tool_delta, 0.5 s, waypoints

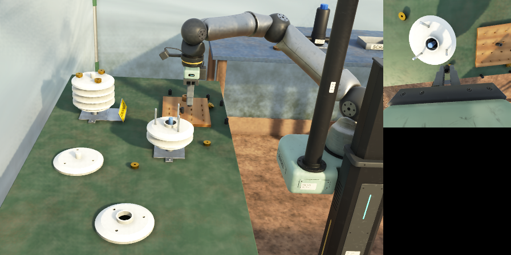R 32 605 1317, 1 100 0, 1 0 100, 12. Base. Camera 774, 3 47 88, 100 -6 0

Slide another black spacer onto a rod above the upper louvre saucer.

R601459474500501502488 B500500500
